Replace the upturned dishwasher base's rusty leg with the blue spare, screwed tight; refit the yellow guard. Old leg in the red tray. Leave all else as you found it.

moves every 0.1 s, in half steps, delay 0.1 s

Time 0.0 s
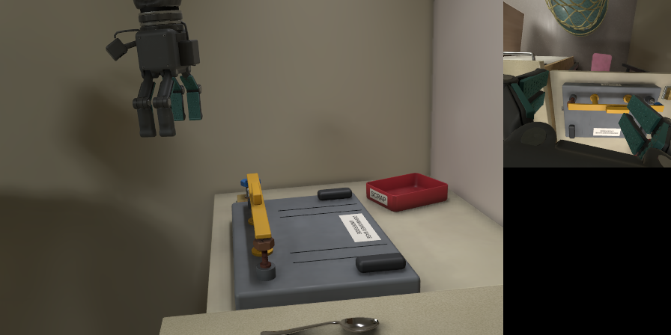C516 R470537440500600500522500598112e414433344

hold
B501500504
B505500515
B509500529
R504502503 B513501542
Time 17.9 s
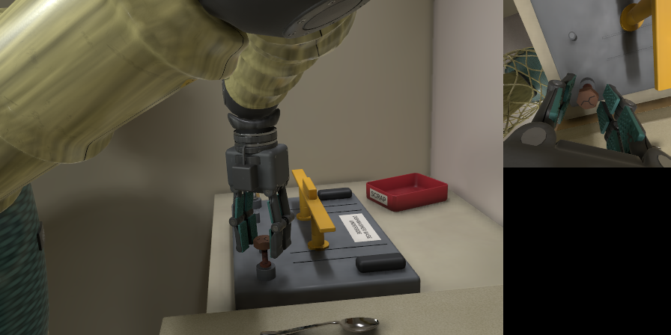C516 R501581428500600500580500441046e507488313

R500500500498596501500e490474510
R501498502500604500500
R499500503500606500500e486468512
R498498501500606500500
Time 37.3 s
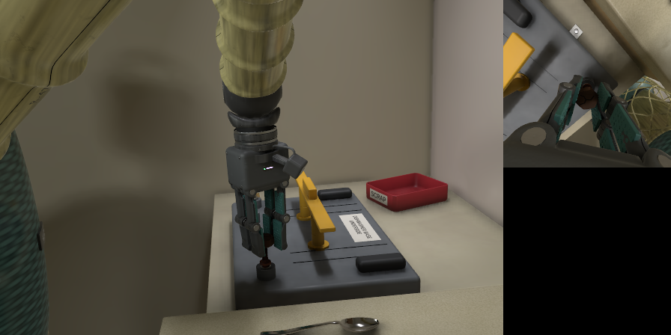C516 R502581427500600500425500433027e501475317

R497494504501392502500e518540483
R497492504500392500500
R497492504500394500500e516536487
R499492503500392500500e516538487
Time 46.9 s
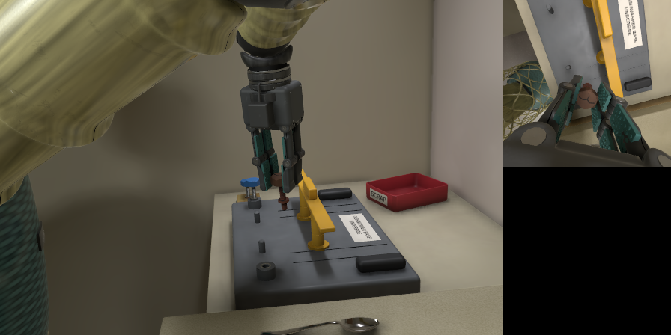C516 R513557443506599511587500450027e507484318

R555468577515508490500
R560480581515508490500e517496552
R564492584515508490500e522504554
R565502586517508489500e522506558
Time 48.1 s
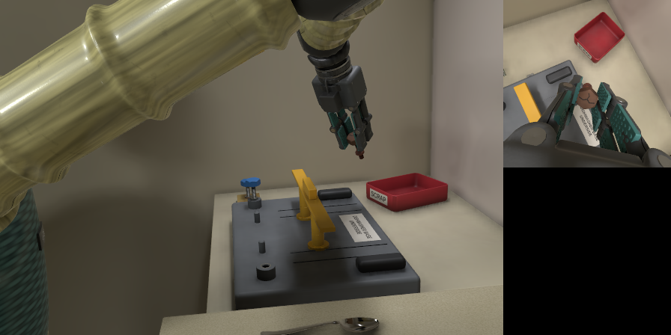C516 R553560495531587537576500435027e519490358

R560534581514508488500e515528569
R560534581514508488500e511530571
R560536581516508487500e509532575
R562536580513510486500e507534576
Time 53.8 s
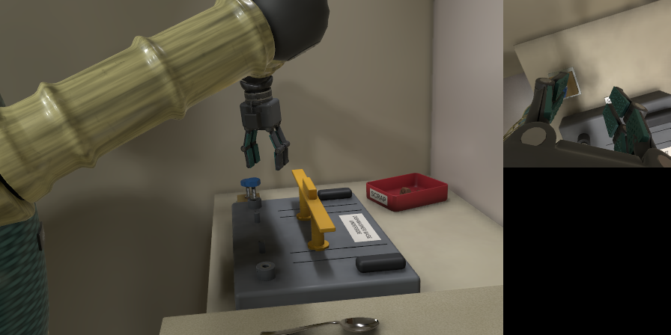C516 R501579540504600506588499452066e511499420

R457500505489496506500e487504527
R478500501
R491500500
hold
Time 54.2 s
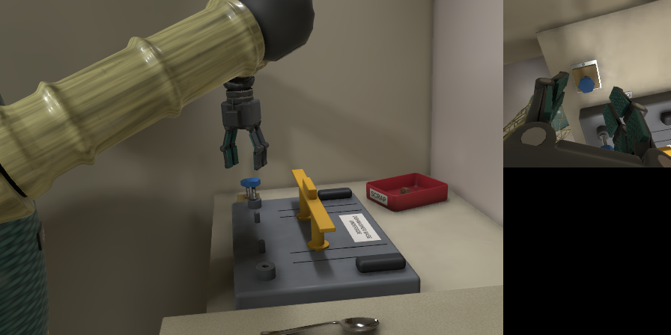C516 R493579541501600500589499455066e509499423

hold
hold
R501508502
R501518502
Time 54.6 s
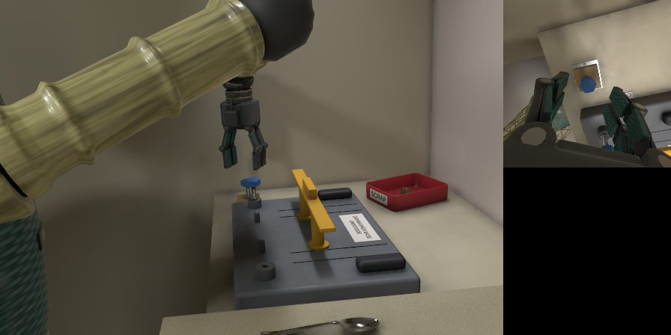C516 R493580541501600500589500455066e509499424

R502530504498500501500
R502538504498500501480
R501540502
R500536500
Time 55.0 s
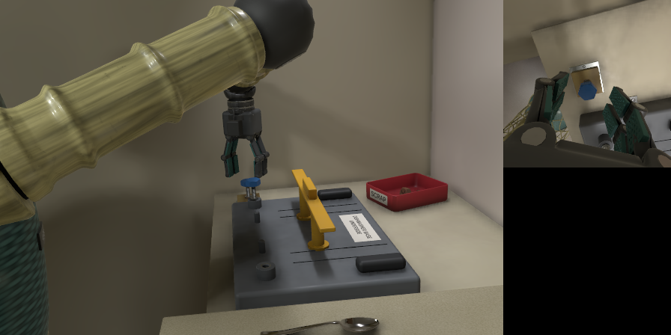C516 R493589542500600499589500455045e509503426

R500526500e505518502
R500516500
R500508500
hold
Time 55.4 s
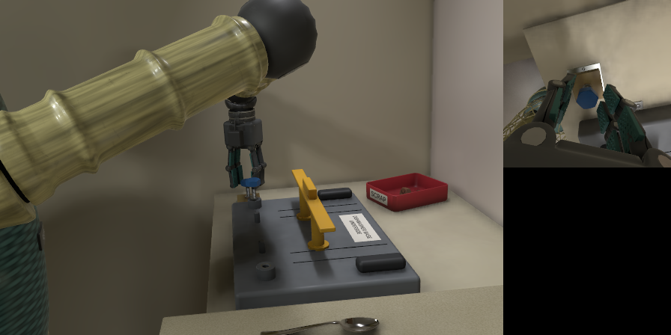C516 R493592542500600499589500455046e510506426

hold
R500498500500500500460
R502498499500500500460
R500498500500500500460
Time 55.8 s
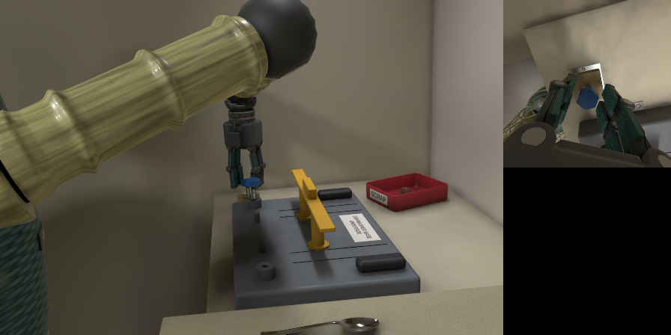C516 R493592542500600500589500455027e510505426

R500500500500500500472
hold
hold
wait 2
R500494500
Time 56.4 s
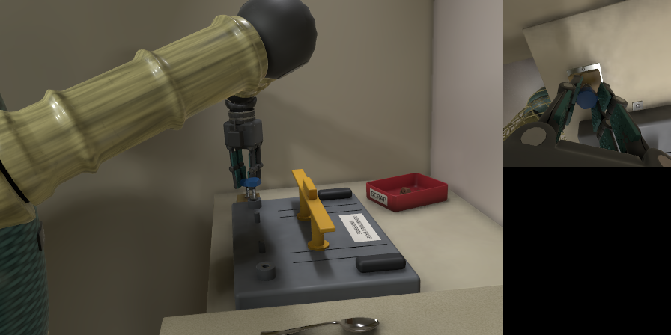C516 R493592542500600499589500455027e510505426

R499486498
R499474498
R500460496
R501446486e502474478
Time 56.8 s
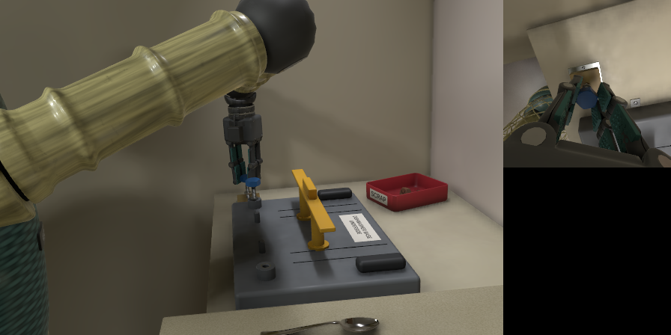C516 R493586541500600500589500455027e509502425

R501436472e506468465
R502426453e507458451
R503422439e510454435
R506424426e511454424
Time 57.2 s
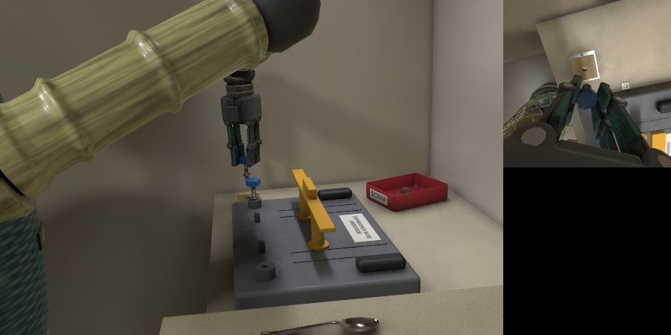C516 R494569530500600500589500455027e511494414

R507434417e512458416
R506450410e515466410
R507466403e517474405
R509484395e518484399
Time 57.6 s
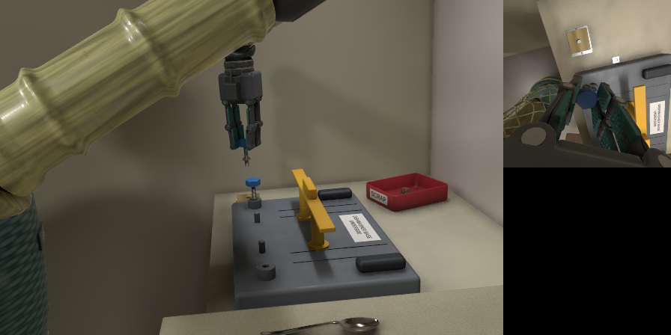C516 R495560513500600500589500455027e514486395

R509498391e518492395
R510504388e515498394
R510510388e512502391
R508514389498498501500e507506391
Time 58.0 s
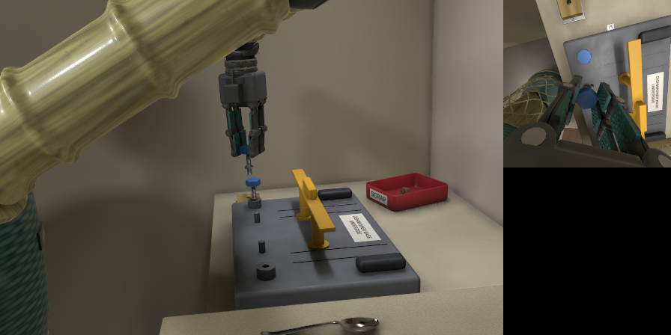C516 R497560489500600500589500455027e517485371

R508516389e504510391
R508516389e502512390
R511518390e496514388
R509518391e492518388
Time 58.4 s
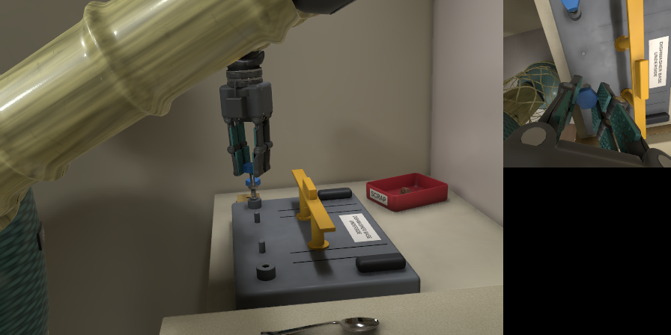C516 R499564465500600500590500456027e517487347

R509518391e486522387
R508518389e481524385
R507518391e476528388
R508514405e475528400
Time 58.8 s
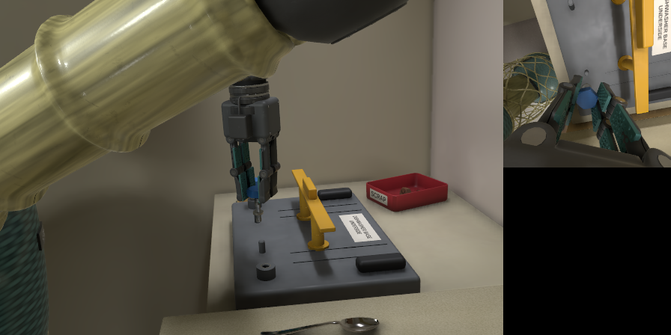C516 R501568438500600500590500456027e513493322

R507512421
R505510447
R502506470
R500502487
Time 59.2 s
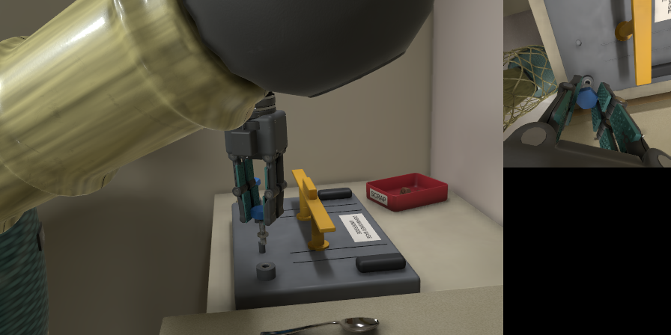C516 R502569428500600500590500456027e509496309

hold
hold
hold
R499506503
R501514502
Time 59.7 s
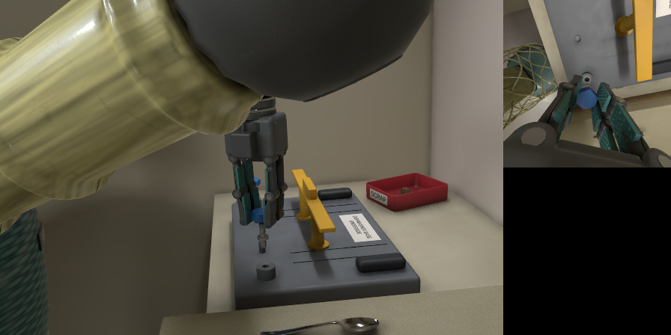C516 R502569427500600500590500456027e509496309

R500524500
R499530498
R497530499e509518500
R500524500
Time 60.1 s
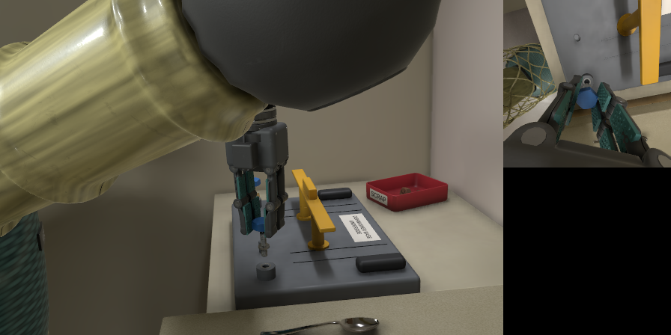C516 R502576427500600500590500456027e510499309

R501520502
R498518501
R498514501
R500512500
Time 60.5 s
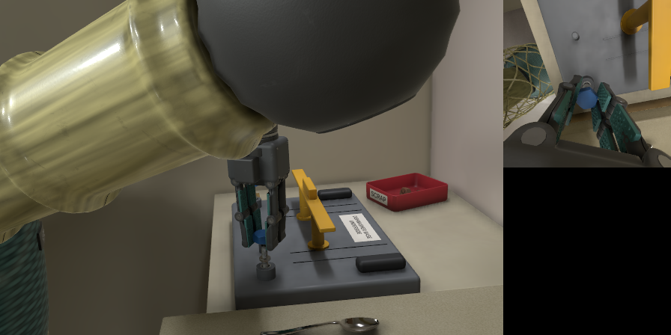C516 R502579428500600500590500456027e511501310

R500510500
R499510498
hold
hold
R499510498500534500500
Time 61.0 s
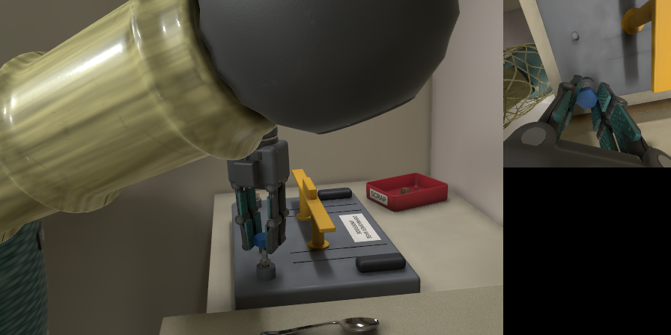C516 R502580428500600500590500456027e511501310

R499510498500570500500e497492499
R499510498500592500500e496490500
R497508499500602500500e495484503
R497508499500606500500e493478504
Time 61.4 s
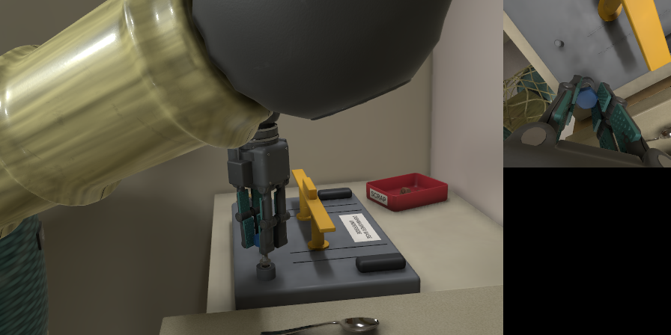C516 R502580428500600500555500416027e510497310

R497506499500606500500e491476505
R496506502500608500500
R496506502500606500500e491476509
R496504502500608500500
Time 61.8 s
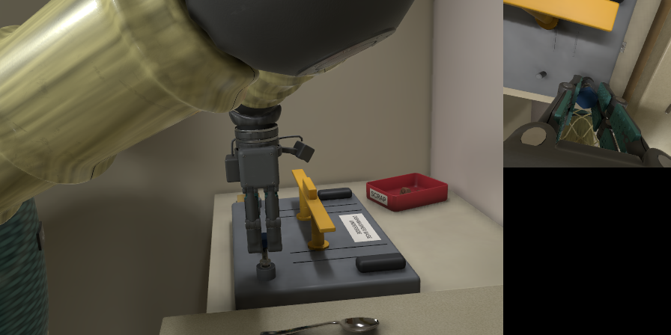C516 R502580427500600500470500405027e508491311

R496504502500608500500e491474509
R497502504500608500500
R497502504500608500500e489470513
R497502504500608500500
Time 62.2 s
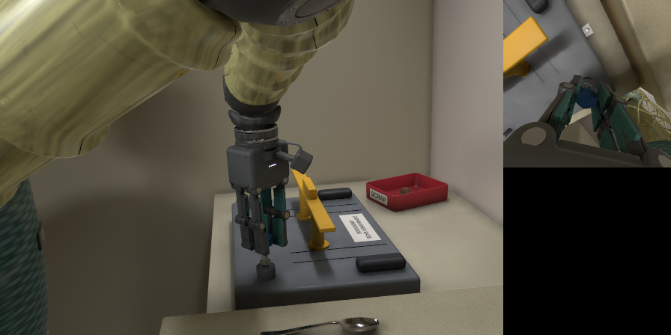C516 R502580427500600500415500447027e505485313

R497500504500608500500e485466515
R498500505500608500500e486466517
R498498505500608500500e484464518
R498498505500606500500
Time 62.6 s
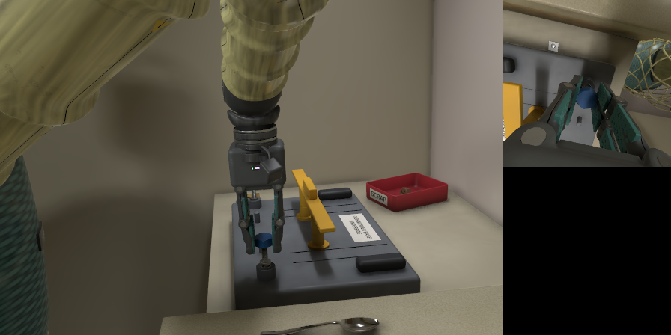C516 R501580427500600500403500524027e502478315

R500498504500606500500e481458519
R500496504500608500500e481460519
R500496504500608500500
R500494504500608500500e473452526
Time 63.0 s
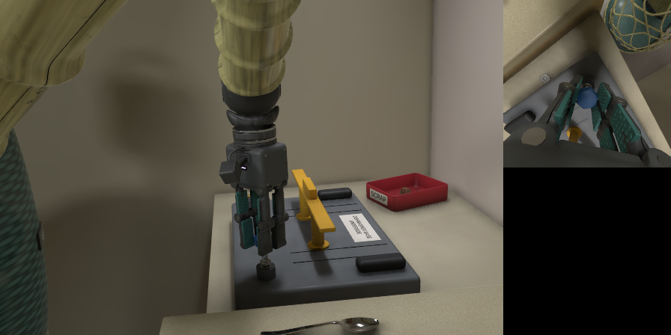C516 R501580427500600500449500586027e497468320

R500494504500612500500
R502494504500614500500e467448532
R502492504500612500500
R502492504500610500500e461446537
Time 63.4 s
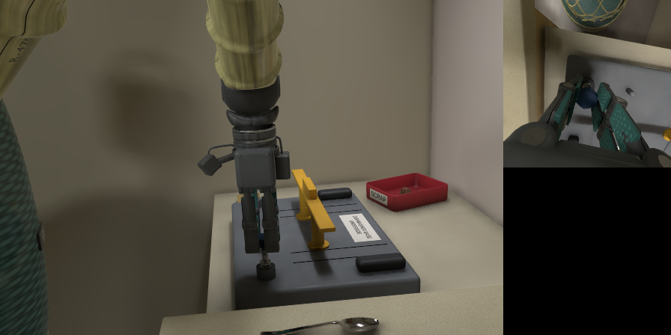C516 R501580428500600500538500593027e490457327

R501490502500600500500e463450536
R501490502500582500500e464456531
R501490502500546500500e476472520
R501490502500516500500e490490503
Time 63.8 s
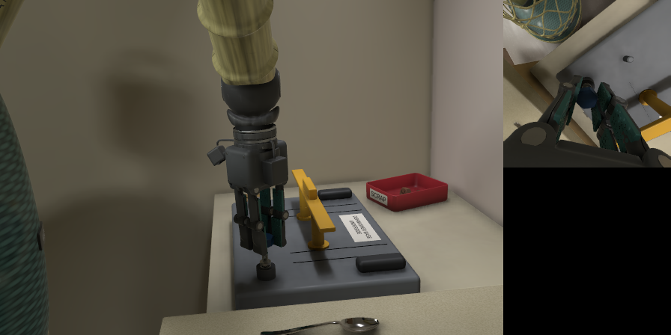C516 R501580428500600500582500557027e484449334

hold
hold
R500494500
R500498500500500500519
hold
